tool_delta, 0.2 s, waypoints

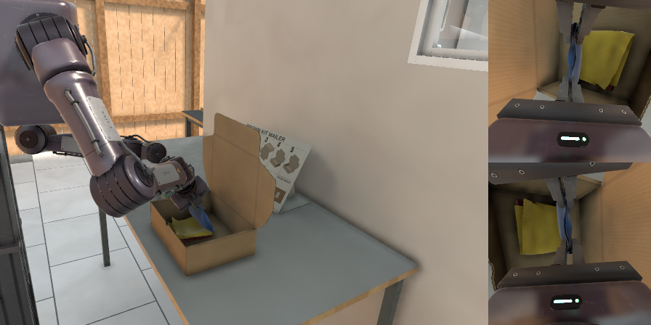R -117 551 1033, 24 80 55, 72 -53 45, 9. L -162 550 1103, 53 84 14, -72 53 -45, 4. Base. Camera 1461, 2 34 94, 100 -6 0

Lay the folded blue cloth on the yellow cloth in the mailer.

R499490502508500503495 L499510502491500499496 B500500500
